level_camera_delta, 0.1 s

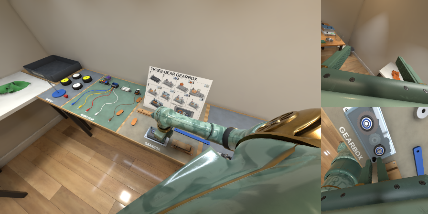R 18 579 274, 0 100 -1, 60 1 80, 13. L -637 30 -252, -97 7 -22, -23 -29 93, 110. Base. Head -31 48. Camera 640, 0 75 66, 100 0 0

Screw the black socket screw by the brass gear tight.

R500500499500515500487 L500500500 B500500500 E501500
